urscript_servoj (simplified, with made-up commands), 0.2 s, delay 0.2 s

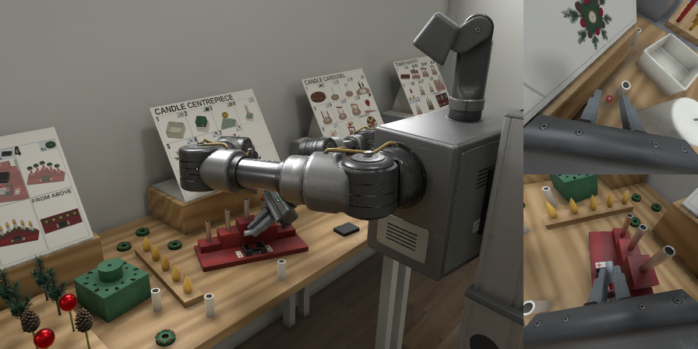R joints 74 -9 -83 95 -57 -44 91, 464 236 862, 39 62 -68, 92 -27 28, 13. L joints 86 27 -96 86 -37 -4 -90, 674 56 856, 40 -58 -71, -83 -56 0, 34. Torso joints 636. Base. Camera -416 854 1432, 75 -55 -36, -60 -80 -2
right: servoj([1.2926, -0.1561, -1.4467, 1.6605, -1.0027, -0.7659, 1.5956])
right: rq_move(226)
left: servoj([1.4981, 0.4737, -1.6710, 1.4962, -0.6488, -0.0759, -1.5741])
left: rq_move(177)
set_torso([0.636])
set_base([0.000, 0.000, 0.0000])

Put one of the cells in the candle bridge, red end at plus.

right: servoj([1.2773, -0.1536, -1.4556, 1.6528, -0.9776, -0.7714, 1.5787])
right: rq_move(255)
set_base([0.000, 0.000, -0.0002])
